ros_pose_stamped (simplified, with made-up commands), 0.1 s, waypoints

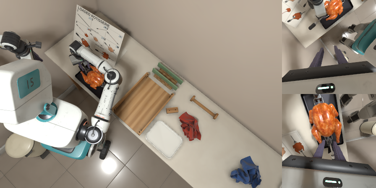R 471 55 128, 0 0 -100, -71 71 0, 35. L 311 206 348, 9 0 -100, -76 -64 -7, 46. Base. Camera 14 -418 1286, 33 3 -94, 32 -94 9
right_pose: {position: {x: 0.4707, y: 0.0547, z: 0.1281}, orientation: {x: -0.383, y: 0.924, z: 0.001, w: 0.001}}
right_gripper: {position: 0.0348}
left_pose: {position: {x: 0.3113, y: 0.2058, z: 0.3476}, orientation: {x: -0.906, y: 0.422, z: -0.042, w: 0.017}}
left_gripper: {position: 0.0460}
base: {forward: 0.0000, left: 0.0000, turn_left: 0.000}

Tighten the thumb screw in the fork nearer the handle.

right_pose: {position: {x: 0.4712, y: 0.0549, z: 0.1280}, orientation: {x: -0.383, y: 0.924, z: 0.001, w: 0.001}}
right_gripper: {position: 0.0000}
left_pose: {position: {x: 0.3113, y: 0.2058, z: 0.3476}, orientation: {x: -0.904, y: 0.424, z: -0.042, w: 0.016}}
